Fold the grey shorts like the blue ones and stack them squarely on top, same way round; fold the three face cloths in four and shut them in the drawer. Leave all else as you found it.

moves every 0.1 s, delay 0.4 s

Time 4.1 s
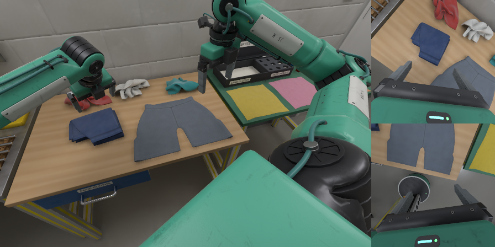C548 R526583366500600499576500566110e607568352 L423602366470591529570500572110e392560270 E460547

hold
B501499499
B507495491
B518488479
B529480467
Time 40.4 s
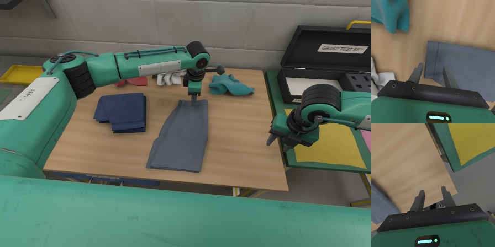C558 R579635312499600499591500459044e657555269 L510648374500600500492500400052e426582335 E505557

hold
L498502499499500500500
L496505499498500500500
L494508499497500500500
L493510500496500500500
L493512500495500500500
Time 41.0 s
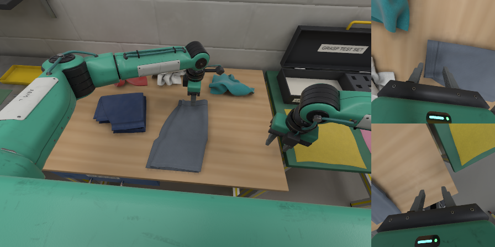C558 R578635312499600499591500459044e657555270 L509648374500600500492500400052e426582335 E505557

L494511500495500500500
L494509499496500500500
L495506499
L497503499499500500500
hold
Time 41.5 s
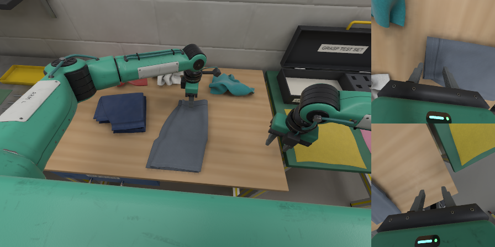C558 R578635312499600499591500459044e657555270 L507653374499600494492494401052e426584334 E505557

hold
hold
hold
L499501499
L499502500
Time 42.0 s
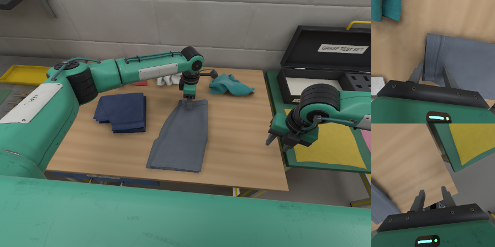C558 R578635312499600499591500459044e657555270 L506656374499599489492489401052e426586334 E505557

L499503500
L499502499
L499502499
L499502499
L499503499
L499503499
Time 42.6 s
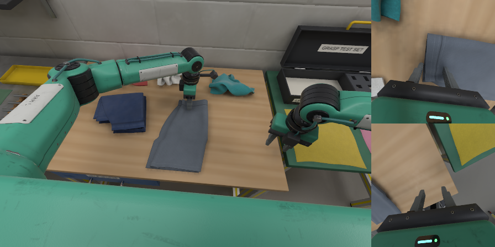C558 R578635312499600499591500459044e657555270 L506657374499599489492489401052e427587334 E505557

L499502499
L499502499
L499503499
L499499499
hold
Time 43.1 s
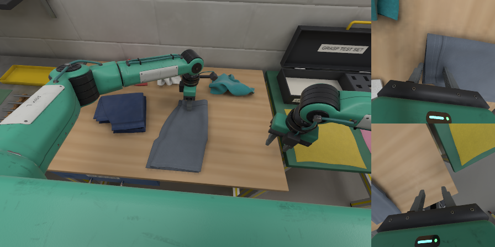C558 R578635312499600499591500459044e657555270 L506659374499599489492489401052e427588333 E505557

hold
hold
hold
hold
hold
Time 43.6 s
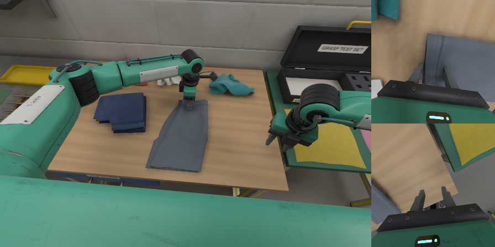C558 R578635312499600499591500459044e657555270 L505659374499599490492490401052e427588333 E505557

L499501499
L499502499
L499503499
L499504499
hold
L499503499
hold
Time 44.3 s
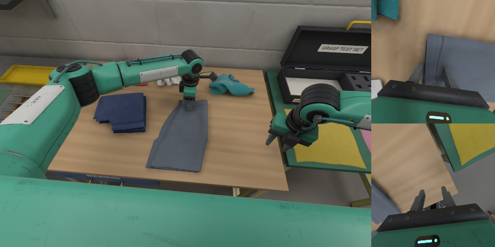C558 R578635312499600499591500459044e657555270 L506659374499599490492490401051e427588333 E505557

L499503498499500500493
hold
L499502496500500500493
L499502495
L498502495499500500494
L498502495
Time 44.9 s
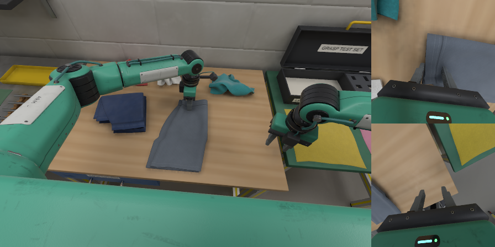C558 R578635313499600499591500459044e657555270 L506659374499600490492490401045e427588333 E505557

L498502496500500500494
L498502495
L498502496500500500494
L499502496
L499503496500500500494
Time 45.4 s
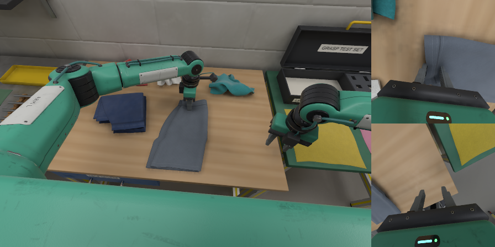C558 R578635312499600499591500459044e657555270 L505659373499599490492490401028e426588333 E505557

L498502496
L498502496500500500492
L498503496
L498503496500500500493
L498502495
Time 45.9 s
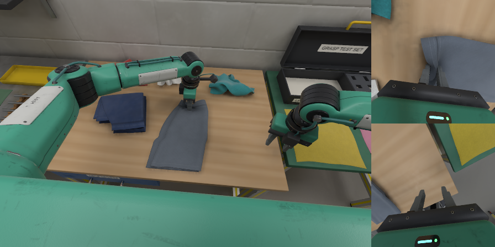C558 R578635313499600499591500459044e657555270 L505659371499599490492490401017e426588333 E505557

L499502495500500500493
L499503495
L499502495
hold
L499503497
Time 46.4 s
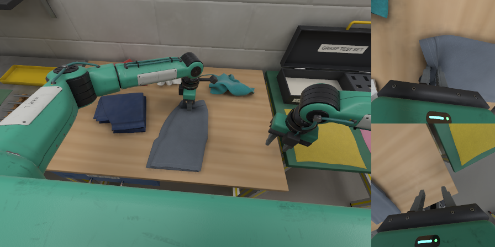C558 R578635312499600499591500459044e657555270 L505659370499599490492490401014e425588333 E505557

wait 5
L498497497501500500500
L498491495
L498482493502500500500
L498474491502499500500
L498469490502499500500
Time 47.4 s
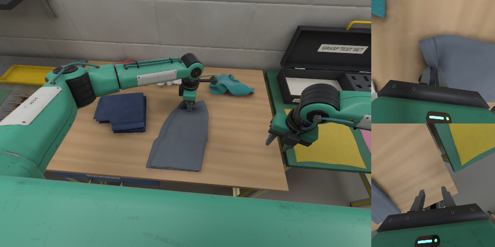C558 R578635312499600499591500459044e657555270 L505659369499599490492490401014e424589333 E505557

L498468489502500499500
L498468487502500499500
L497468486502500500500
L497468486e494483503
L497468486501500500500
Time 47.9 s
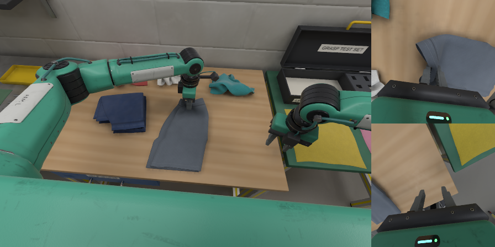C558 R578635312499600499591500459044e657555270 L505649365499600493493493401014e420585333 E505557

L497468485502500500500
L497469484502500500500
L497469485
L497469485501500500500
L497468485502500500500
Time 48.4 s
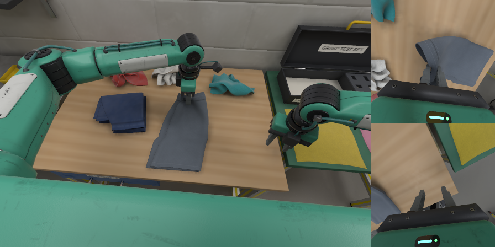C558 R578635312499600499591500459044e657555270 L504632359500600497493496400014e415577334 E505557

L497468485
L496467484
L496466482e496482501
L495466482e498480501
L495466483
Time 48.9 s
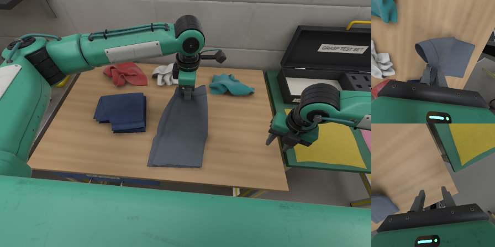C558 R578635312499600499591500459044e657555270 L503616351500600500493500400014e412570334 E505557

Re500500502 L494467484e494468499
L493468486e493466498
L493471490e495477498
L492474494e494480497
L487475498500499500500e487472493
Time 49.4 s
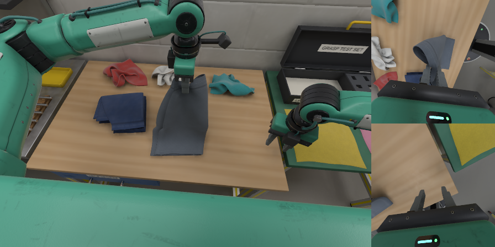C558 R578635312499600499591500459044e657555270 L501598342500600501493500400014e411560335 E505557

L481476501500498500500e483477491
L474476503500497500500
L468478505500497500500
L465482507500497500500e469484483
L464487507500497500500e469484481
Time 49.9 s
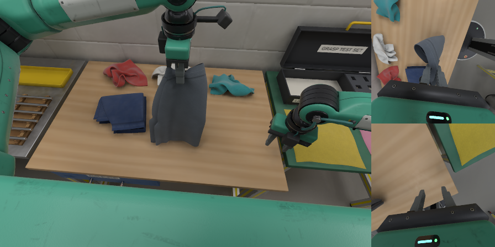C558 R578636312499600499591500459044e657556270 L497584338500600501493501400014e406545333 E505557

L465492506500497500500e471492482
L467496506500497500500e474503485
L468498506e477506486
L468500506500498500500e477506485
L468500506500497500500
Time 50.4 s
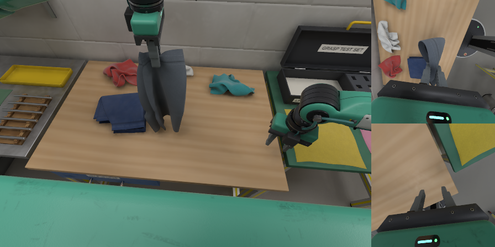C558 R578635312499600499591500459044e657556270 L481574341500600500499500400014e392537325 E505557

L467500506500497500500
L467500506500497501500
L467500506500497501500
L466501507500497500500
L466502507500497500500
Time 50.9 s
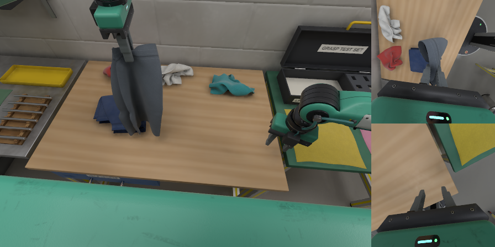C558 R578635312499600499591500459044e657556270 L464573345501600500503500400014e378539316 E505557

L467502507
L470502506501498500500e486503484
L477502504501498500500e489502487
L484501502e494500492
L492500501500499501500e497501497
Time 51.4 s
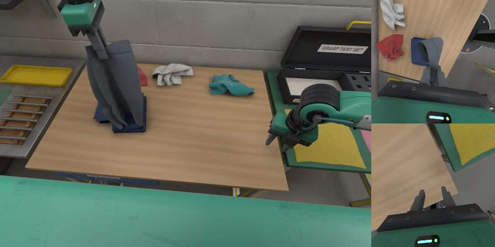C558 R578635313499600499591500459044e657556270 L446574349500600500509500400014e367543306 E505557

L497499500
hold
hold
hold
hold
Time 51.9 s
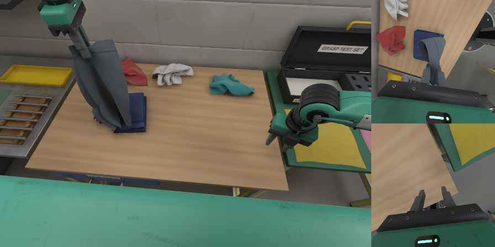C558 R578635313499600499591500459044e657556270 L436576351500600500512500401014e362544300 E505557

hold
hold
hold
L501499499
hold
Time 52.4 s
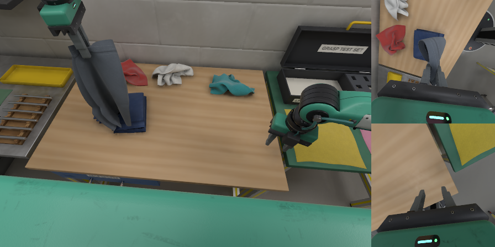C558 R578635313499600499591500459044e657556270 L435576351500600500512500401014e362544300 E505557

hold
hold
hold
hold
hold
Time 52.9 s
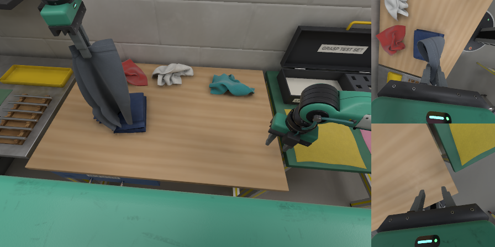C558 R578635313499600499591500459044e657556270 L436576351500600500512500401014e362544300 E505557

hold
hold
hold
hold
hold
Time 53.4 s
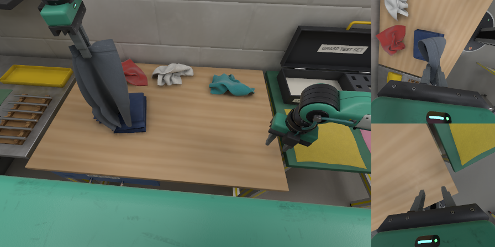C558 R578635313499600499591500459044e657556270 L436576351500600500512500401014e362544300 E505557

hold
L501498497
L501497491
L501497484
L501497478
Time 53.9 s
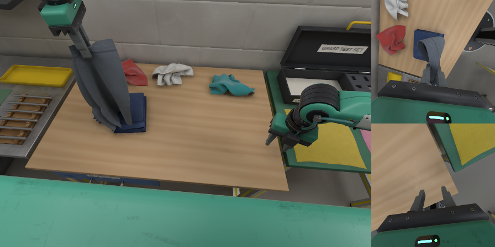C558 R578635313499600499591500459044e657556270 L436576351500600500512500401014e362544300 E505557

L501498477499501499500
L501505486
L500513498
L499517507
L499516513
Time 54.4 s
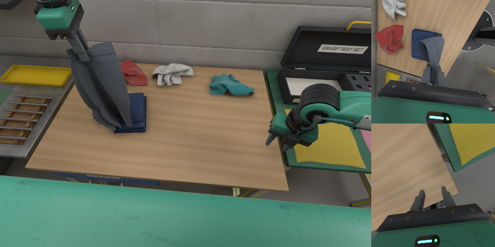C558 R578635313499600499591500459044e657556270 L436575346500600501512501401014e361544298 E505557

L498511519
L498507524
L497505527e509498511
L497505529
L497504530
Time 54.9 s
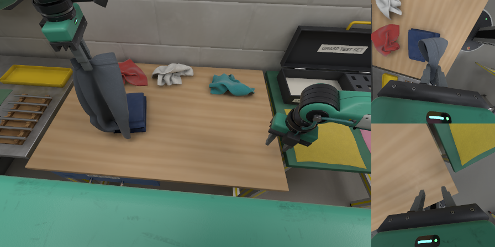C558 R578635313499600499591500459044e657556270 L436581346500600499511499401014e360547297 E505557

L497505530
L497507528
L497508526
L497510524
L497512523
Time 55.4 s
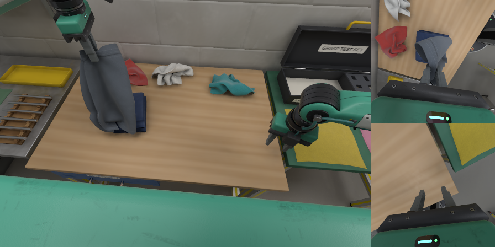C558 R578635313499600499591500459044e657556270 L435585361501600499511499401014e364547303 E505557

L498514523
L498514523
L498515521e511503511
L498514518
L499511513
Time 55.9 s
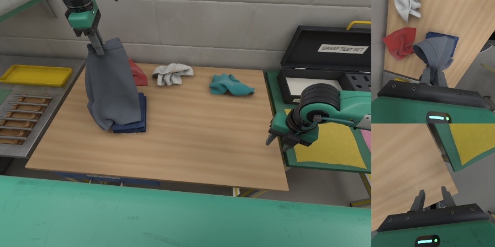C558 R578635312499600499591500459044e657555270 L433591375501600499511499401014e369550309 E505557

L499508508
L499503504
L500500501501500500500
L500498499
hold
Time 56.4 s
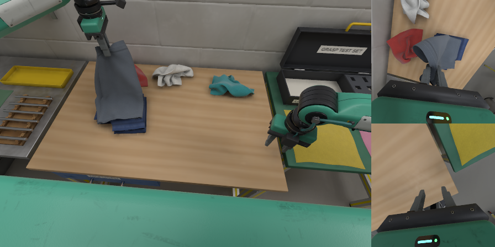C558 R578637312499600499591500459044e657556270 L432599385501600499511499401014e374553314 E505557

hold
hold
hold
L497500502
L494502506
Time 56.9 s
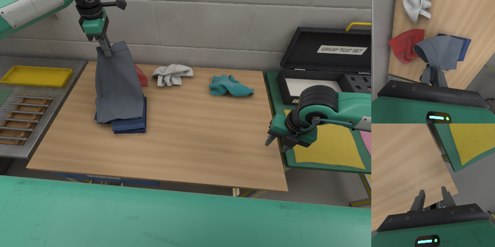C558 R578637312499600499591500459044e657556270 L432601387501600500511500401014e374554314 E505557

L492505510
L490508513500500501500
L489511514
L490513515
L491515515
L493516515
L495517511
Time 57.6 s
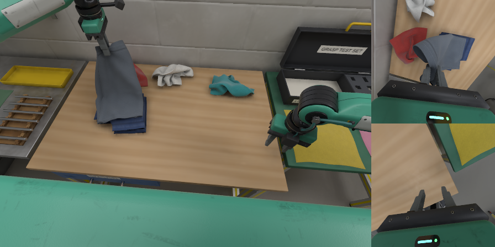C558 R578637312499600499591500459044e657556270 L428603391500600500511500401014e375555315 E505557

L498518506502500500500
L502517496503500500500
L506516486504500501500
L507511480506500501500e486503488
L507505479507500500500e484500486
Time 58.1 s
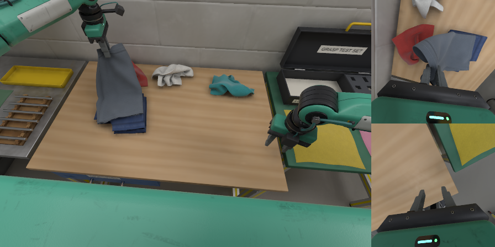C558 R578637312499600499591500459044e657556270 L424612399500600499511499401014e379558318 E505557

L506501478508500500500
L506501477508500500500
L505501477508500501500
L505500478509500501500
L505501478509500501500
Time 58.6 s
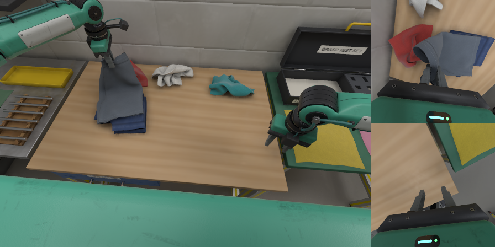C558 R578637312499600499591500459044e657556270 L427619393499600509511509401014e373561313 E505557

L504503477509500501500
L504505478509500501500
L504506479509501500500
L504507479508501500500
L504507479509500501500
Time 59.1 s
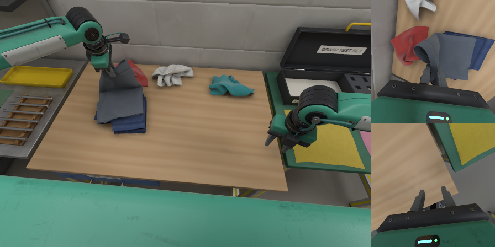C558 R578637312499600499591500459044e657556270 L430620382497597525511525404014e365562304 E505557

L504508480509500501500
L504509481509500501500e494504491
L504512481508500501500e494503492
L504513481509500501500
L503514482509500501500
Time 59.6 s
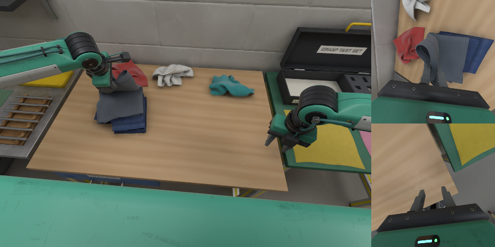C558 R578637313499600499591500459044e657556270 L432624371495591540510540409014e359564296 E505557

L503514483508500501500
L503514484508500500500
L502515484507500500500
L502516484507500501500
L502516485507500501500
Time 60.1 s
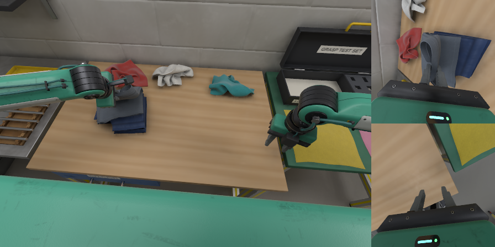C558 R578637313499600499591500459044e657556270 L434631362493584555509555417014e356567291 E505557

L502516486506500501500
L502516488505500500500
L502512491504500500500
L501509493503500500500
hold
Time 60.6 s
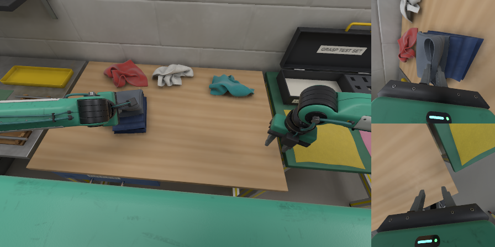C558 R578637313499600499591500459044e657556271 L435639354492575565509566425014e355573289 E505557

L500501498
hold
hold
hold
hold
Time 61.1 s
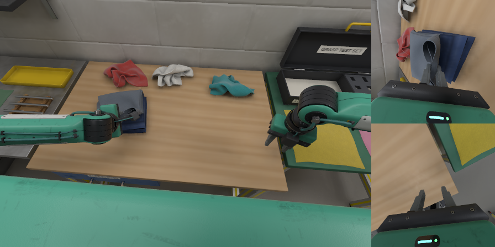C558 R578637313499600499591500459044e657556271 L436645350492571570508570429014e356578288 E505557

L501499497500501500515
L501499495498501500524
L501499493493500500500
L501498492489500499500
L501500490486500498500
L500503489485500498500
L500505489485500499500e502492506
L501505489485500499500
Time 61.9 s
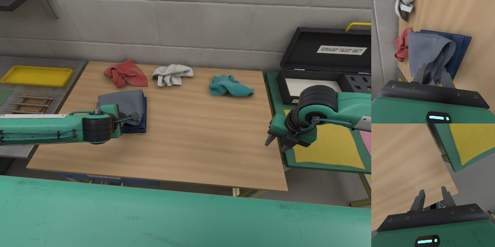C558 R578637313499600499591500459044e657556271 L436646348492574567508567426038e356577288 E505557

L502504489485500499500
L501504489485500499500
L501503490485500499500
L502503489485500498500
L502503490485500498500
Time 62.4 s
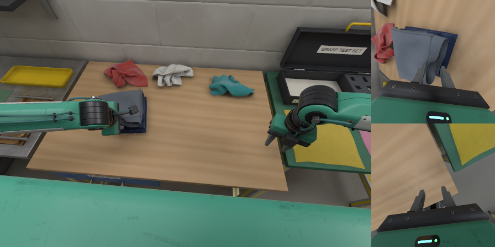C558 R578637313499600499591500459044e657556271 L437647343495589545510545411038e356573289 E505557

L501502491487500499500
L501501493490500499500
L501500495493500499500
hold
L500499498
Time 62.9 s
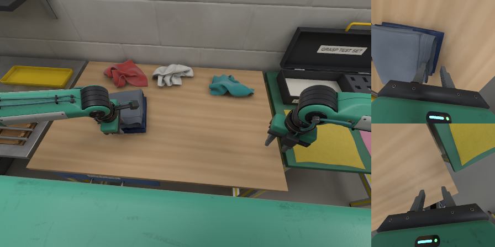C558 R578637313499600499591500459044e657556271 L438650338498598519510519402038e357572292 E505557

hold
hold
hold
L500500500499499500500
L499499501498499500500
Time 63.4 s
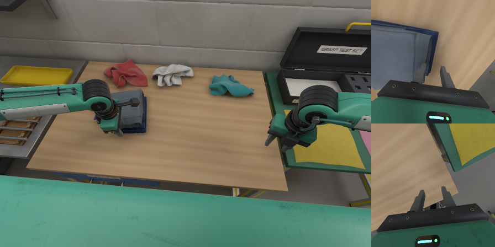C558 R578637313499600499591500459044e657556270 L438650336499600508511508401038e358571293 E505557

L499499503
L499499503499500500500
L500500501499500500500
L500502500
L500504499
L500504499
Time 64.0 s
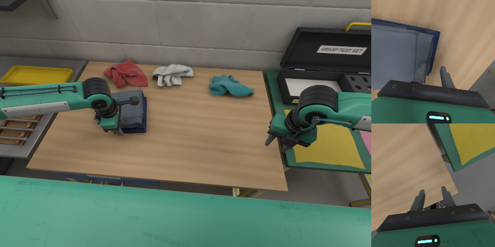C558 R578637313499600499591500459044e657556270 L438650337499600506512506401038e358571294 E505557

L500504499
L500504499
L499504499
L500499499
hold
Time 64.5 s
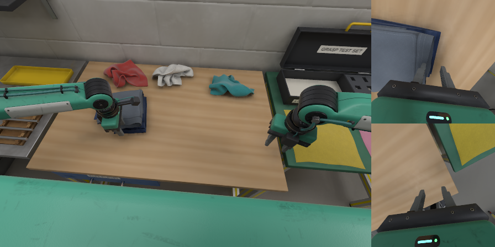C558 R578637313499600499591500459044e657556271 L438652337499600505512505401038e359572294 E505557

hold
hold
hold
hold
L499493499
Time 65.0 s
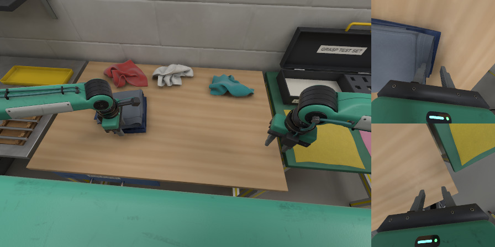C558 R578637313499600499591500459044e657556271 L438652337499600505512505401038e359572294 E505557

L499485500
L500476500
L500470499500499499500
L500468500499494499500
L501469502499489500500
L503470505499486500500
L504472506498485499500
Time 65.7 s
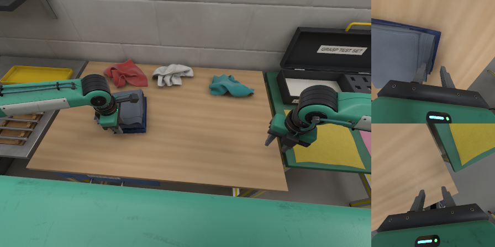C558 R578637313499600499591500459044e657556270 L438647337499600505512505401038e358570294 E505557

L506473509498485499500
L507475512499485500500e509492514
L509477515499484500500e510490516
L510479517499484500500
L510482518499486500500
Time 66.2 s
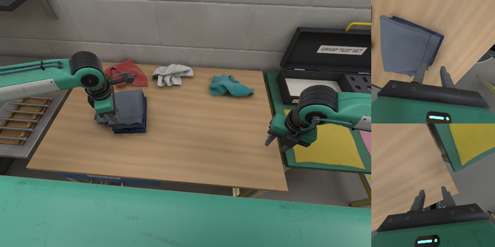C558 R578637313499600499591500459044e657556270 L439631339500600503531503405038e358566294 E505557

L510485517499487499500
L508490513499490499500
L506493510499493500500
L503496505500496500500
hold
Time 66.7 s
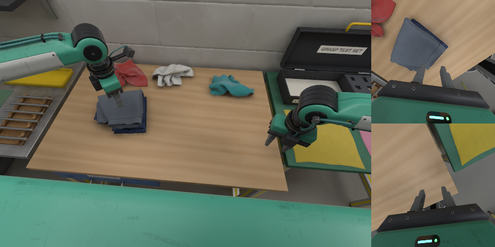C558 R578637313499600499591500459044e657556270 L443619348499600501556501417038e363562302 E505557

hold
hold
hold
R500499505500499500500 L506501502500499500500
R501499512 L514503506500497500500
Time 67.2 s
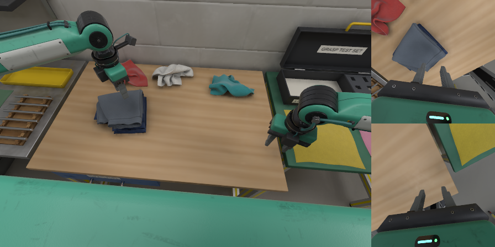C558 R578637312499600499591500459044e657556270 L446616353500600500565500424038e366561306 E505557

R502499521500498500500 L523505510500494500500
R503499527500496500500 L530506513500492500500
R503499531500496500500 L535506515500491500500
R503498534501496500500 L538507517501490500500
R502498535501495500500e489496520 L539507517501490500500e536504526
